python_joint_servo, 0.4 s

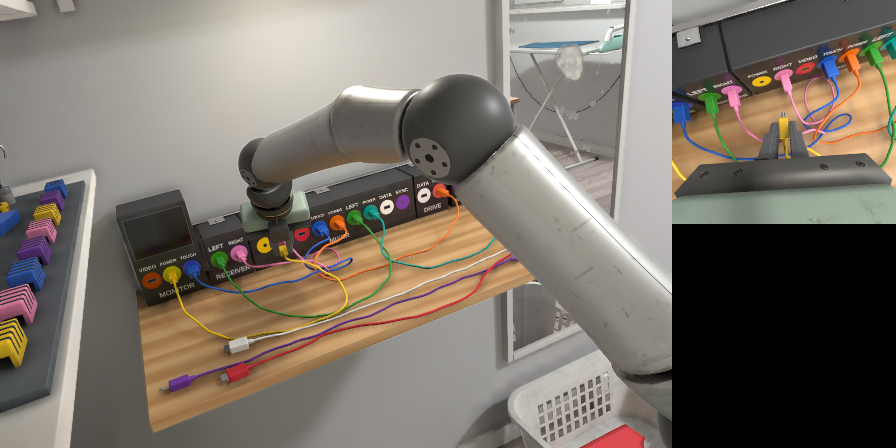R joints -27 34 -29 78 -3 46 39, 711 30 83, 43 -26 -86, -52 -85 0, 14. Torso joints 460. Base. Camera -17 473 482, 72 -57 -40, -66 -73 -15
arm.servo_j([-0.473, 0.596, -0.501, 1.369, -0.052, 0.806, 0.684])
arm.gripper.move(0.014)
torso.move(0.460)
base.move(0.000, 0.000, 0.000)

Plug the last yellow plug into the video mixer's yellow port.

arm.servo_j([-0.358, 0.617, -0.373, 1.344, 0.002, 0.727, 0.444])
arm.gripper.move(0.000)
